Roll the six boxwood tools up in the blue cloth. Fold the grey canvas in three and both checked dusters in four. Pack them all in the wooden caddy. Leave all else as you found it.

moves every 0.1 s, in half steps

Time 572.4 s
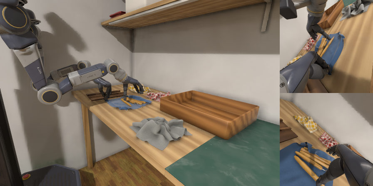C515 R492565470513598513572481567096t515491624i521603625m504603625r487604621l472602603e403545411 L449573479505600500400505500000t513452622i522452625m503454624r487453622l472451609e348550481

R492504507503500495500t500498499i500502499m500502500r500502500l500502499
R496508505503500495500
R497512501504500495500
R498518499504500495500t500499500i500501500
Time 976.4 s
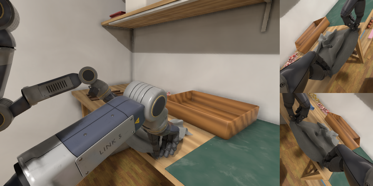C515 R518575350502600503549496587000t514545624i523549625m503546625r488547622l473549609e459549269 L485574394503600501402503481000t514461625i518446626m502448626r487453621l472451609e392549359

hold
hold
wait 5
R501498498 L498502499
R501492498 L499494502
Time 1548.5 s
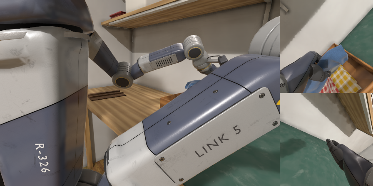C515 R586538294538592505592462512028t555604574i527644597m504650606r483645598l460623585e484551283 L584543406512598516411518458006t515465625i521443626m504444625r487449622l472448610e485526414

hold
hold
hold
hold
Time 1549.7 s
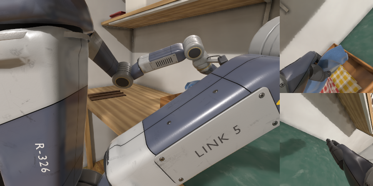C515 R586538294538592505592462512028t555604574i527644597m504650606r483645598l460623585e484551283 L584543406512598516411518458006t515465625i521443626m504444625r487448622l472448610e485526414

hold
hold
hold
hold
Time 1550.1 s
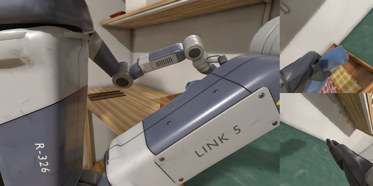C515 R586538294538592505592462512028t555604574i527644597m504650606r483645598l460623585e484551283 L584543406512598516411518458006t515465625i521443626m504444625r487448622l472447610e485526414

hold
hold
hold
hold
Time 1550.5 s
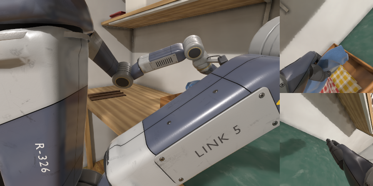C515 R586538294538592505592462512028t555604574i527644597m504650606r483645598l460623585e484551283 L584543406512598516411518458006t515465625i521443626m504444625r487448622l472448610e485526414

hold
hold
hold
hold
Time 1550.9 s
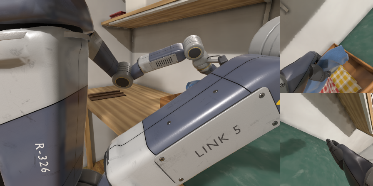C515 R586538294538592505592462512028t555604574i527644597m504650606r483645598l460623585e484551283 L584543406512598516411518458006t515465625i521443626m504444625r487448622l472448610e485526414

Rm500499500
Rm500503496
Rm500504495
hold
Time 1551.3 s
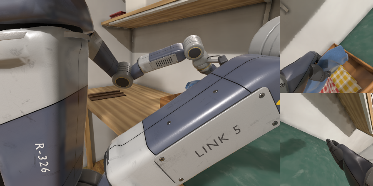C515 R586538294538592505592462512028t555604574i527644597m504649607r483645598l460623585e484551283 L584543406512598516411518458006t515465625i521443626m504444625r487448622l472448610e485526414

hold
hold
Rm500499500
Rm500503496
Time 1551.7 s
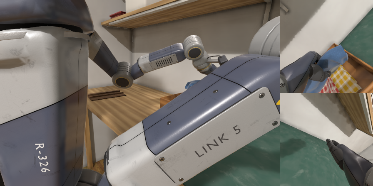C515 R586538294538592505592462512028t555604574i527644597m504648608r483645598l460623585e484551283 L584543406512598516411518458006t515465625i521443626m504444625r487448622l473448610e485526414

hold
hold
hold
hold
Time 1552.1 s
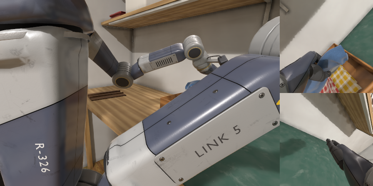C515 R586538294538592505592462512028t555604574i527644597m504650606r483645598l460623585e484551283 L584543406512598516411518458006t515465625i521443626m504444625r487448622l473448610e485526414

hold
hold
hold
hold
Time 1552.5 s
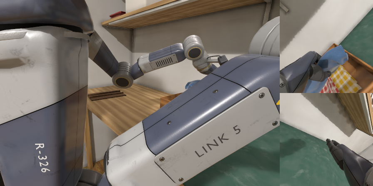C515 R586538294538592505592462512028t555604574i527644597m504650606r483645598l460623585e484551283 L584543406512598516411518458006t515465625i521443626m504444625r487448623l473448610e485526414

hold
hold
hold
hold
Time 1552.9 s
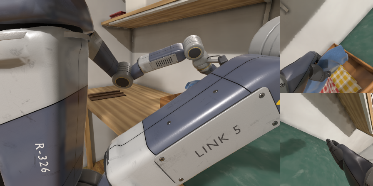C515 R586538294538592505592462512028t555604574i527644597m504650606r483645598l460623585e484551283 L584543406512598516411518458006t515465625i521443626m504444625r487448623l473448610e485526414

hold
hold
hold
hold
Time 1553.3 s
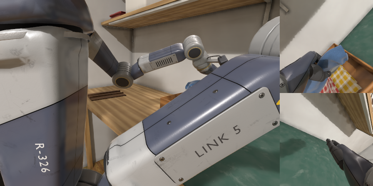C515 R586538294538592505592462512028t555604574i527644597m504650606r483645598l460623585e484551283 L584543406512598516411518458006t515465625i521443626m504444625r487448623l473448610e485526414

hold
hold
hold
hold
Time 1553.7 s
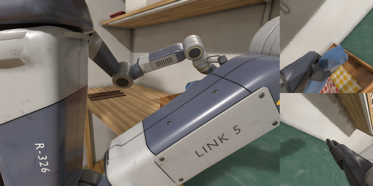C515 R586538294538592505592462512028t555604574i527644597m504650606r483645598l460623585e484551283 L584543406512598516411518458006t515465625i521443626m504444625r487448623l473448610e485526414

hold
hold
hold
hold
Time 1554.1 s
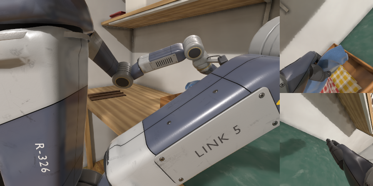C515 R586538294538592505592462512028t555604574i527644597m504650606r483645598l460623585e484551283 L584543406512598516411518458006t515465625i521443626m504444625r487448623l473448610e485526414

hold
hold
hold
hold
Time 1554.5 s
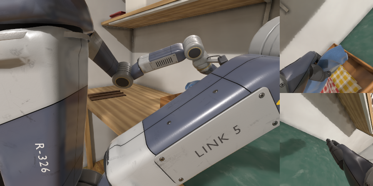C515 R586538294538592505592462512028t555604574i527644597m504650606r483645598l460623585e484551283 L584543406512598516411518458006t515465625i521443626m504444625r487448623l473448610e485526414

hold
hold
hold
hold
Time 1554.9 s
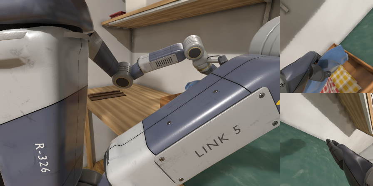C515 R586538294538592505592462512028t555604574i527644597m504650606r483645598l460623585e484551283 L584543406512598516411518458006t515465625i521443626m504444625r487448623l473448610e485526414

hold
Rm500499500
Rm500503496
Rm500504495
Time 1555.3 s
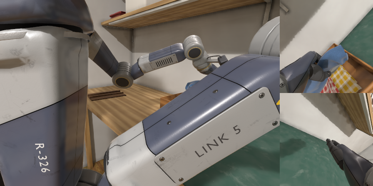C515 R586538294538592505592462512028t555604574i527644597m504649608r483645598l460623585e484551283 L584543406512598516411518458006t515465625i521443626m504444625r487448623l473448610e485526414

hold
hold
hold
Rm500499500
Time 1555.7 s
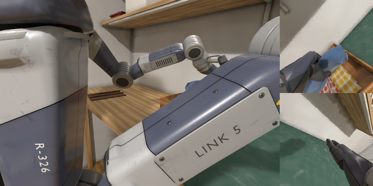C515 R586538294538592505592462512028t555604574i527644597m504650606r483645598l460623585e484551283 L584543406512598516411518458006t515465625i521443626m504444625r487448623l473448610e485526414

Rm500503496
hold
hold
hold
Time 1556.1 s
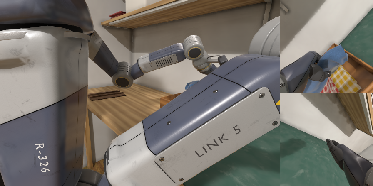C515 R586538294538592505592462512028t555604574i527644597m504650607r483645598l460623585e484551283 L584543406512598516411518458006t515465625i521443626m504444625r487448623l473448610e485526414

hold
hold
hold
hold
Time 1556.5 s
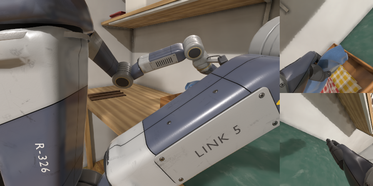C515 R586538294538592505592462512028t555604574i527644597m504650606r483645598l460623585e484551283 L584543406512598516411518458006t515465625i521443626m504444625r487448623l473448610e485526414

hold
hold
hold
hold
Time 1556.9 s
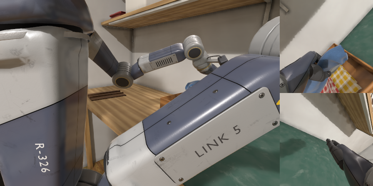C515 R586538294538592505592462512028t555604574i527644597m504650606r483645598l460623585e484551283 L584543406512598516411518458006t515465625i521443626m504444625r487448623l473448610e485526414

hold
hold
hold
hold
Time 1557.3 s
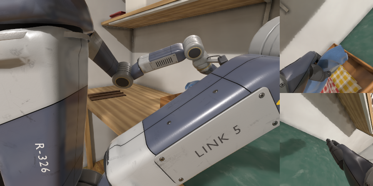C515 R586538294538592505592462512028t555604574i527644597m504650606r483645598l460623585e484551283 L584543406512598516411518458006t515465625i521443626m504444625r487448623l473448610e485526414

hold
hold
hold
hold
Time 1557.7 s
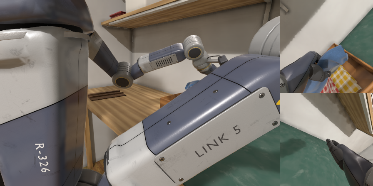C515 R586538294538592505592462512028t555604574i527644597m504650606r483645598l460623585e484551283 L584543406512598516411518458006t515465625i521443626m504444625r487448623l473448610e485526414

hold
hold
hold
hold
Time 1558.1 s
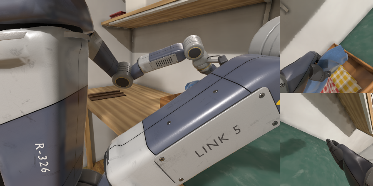C515 R586538294538592505592462512028t555604574i527644597m504650606r483645598l460623585e484551283 L584543406512598516411518458006t515465625i521443626m504444625r487448623l473448610e485526414

hold
hold
hold
hold
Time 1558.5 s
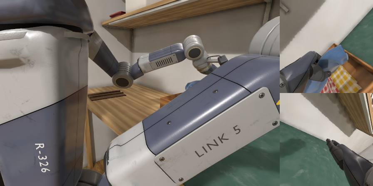C515 R586538294538592505592462512028t555604574i527644597m504650606r483645598l460623585e484551283 L584543406512598516411518458006t515465625i521443626m504444625r487448623l473448610e485526414

hold
hold
hold
L503498508
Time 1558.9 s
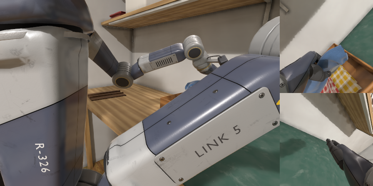C515 R586538294538592505592462512028t555604574i527644597m504650606r483645598l460623585e484551283 L584543406512598516411518458006t515465625i521443626m504444625r487448623l473448610e485526414

Rm500499500 L510500516
Rm500503496 L514500522503500499500
Rm500504495 L516500526504500497500
L519500529504498497500
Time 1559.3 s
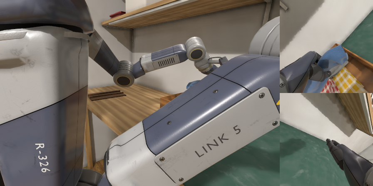C515 R586538294538592505592462512028t555604574i527644597m504650607r483645598l460623585e484551283 L588544412513598517411519459006t515465625i521443626m504444625r487448623l473448610e486525415

L518500531
L520502532503500499500
Rm500499500 L520502532504500497500
Rm500503496 L521500530504498497500
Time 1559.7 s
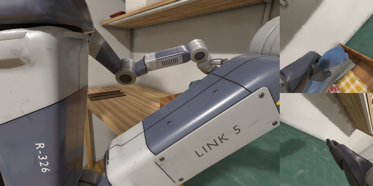C515 R586538294538592505592462512028t555604574i527644597m504648608r483645598l460623585e484551283 L593545419514597519412521458006t515465625i521443626m504444625r487448623l473448610e488522416

L519502529
L518504527503500499500
L517504524504500497500
L515506523
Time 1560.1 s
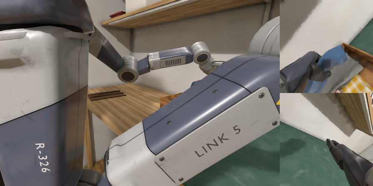C515 R586538294538592505592462512028t555604574i527644597m504650606r483645598l460623585e484551283 L597546425515597521412523458006t515465625i521443626m504444625r487448623l473448610e490520416

L514510522503498499500
L514516522503498499500
L515520520503498499500
L513522520
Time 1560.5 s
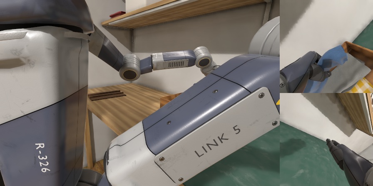C515 R586538294538592505592462512028t555604574i527644597m504650606r483645598l460623585e484551283 L601551430514596523413523457006t515465625i521443626m504444625r487448623l473448610e492518416

L512522517503500499500
L507524512
L505524509
L500522504
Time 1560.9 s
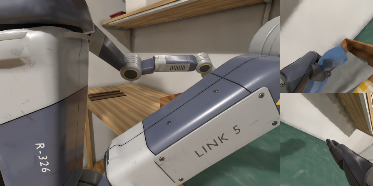C515 R586538294538592505592462512028t555604574i527644597m504650606r483645598l460623585e484551283 L603556433514596524413524458006t515465625i521443626m504444625r487448623l473448610e493517414

L499522502
L498524499
L498524499
L498524499
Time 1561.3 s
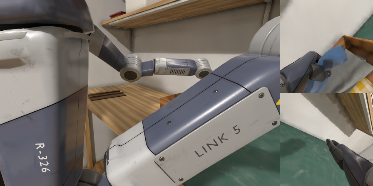C515 R586538294538592505592462512028t555604574i527644597m504650606r483645598l460623585e484551283 L603562433514596524413524458006t515465625i521443626m504444625r487448622l473448610e493518413

L497524501
L498522499
L498520499
L498514499
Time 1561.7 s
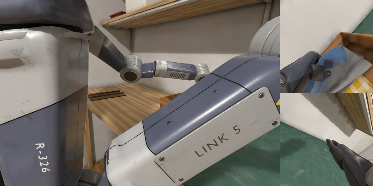C515 R586538294538592505592462512028t555604574i527644597m504650606r483645598l460623585e484551283 L603567433514596524413524458006t515465625i521443626m504444625r487448622l472448610e494519412

L497510501
hold
L498500499
hold
